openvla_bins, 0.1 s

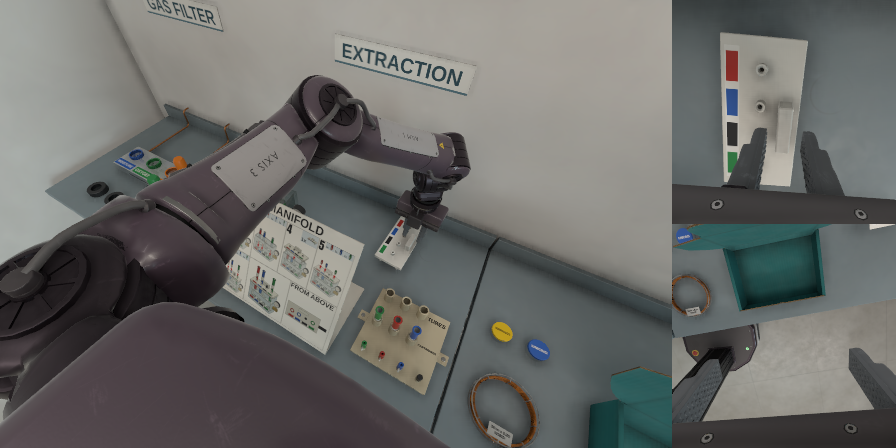R 567 246 119, 0 61 79, 81 46 -36, 110. L 205 27 786, 0 62 79, 83 43 -34, 29. Base. Head 36 52. Camera 724, 0 -61 -79

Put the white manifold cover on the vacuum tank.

128 128 128 128 128 128 255 128 130 131 129 129 128 67 128 128 128 128 128
